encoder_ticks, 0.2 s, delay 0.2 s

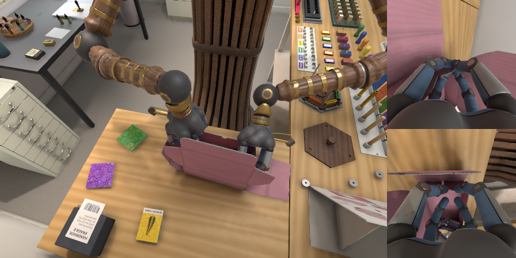R joints 38 49 -91 111 55 -101 -62, 533 -28 93, -6 5 -100, -67 74 8, 28, tips 0 -24 179, 24 0 178, 0 24 178, -24 1 178. L joints 71 56 -136 121 -25 -67 -43, 613 201 54, 85 0 -53, 38 71 59, 1, tips 0 10 177, 10 1 177, -1 -11 177, -12 -1 177. Torso joints 431. Base. Camera 863 107 728, -50 -18 -85, -26 96 -5
2478,2604,1007,3308,2671,903,1338,28,0,-24,179,24,0,178,0,24,178,-24,1,178,2855,2686,497,3421,1768,1284,1563,1,0,10,177,10,1,177,-1,-11,177,-12,-1,177,431,0,0,2048

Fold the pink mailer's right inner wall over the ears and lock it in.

2590,2595,1027,3412,2693,940,1301,30,0,-24,179,25,-1,179,-1,24,178,-25,1,178,2863,2671,480,3399,1704,1291,1588,0,0,-20,154,-31,0,141,0,30,141,29,0,141,431,0,0,2048
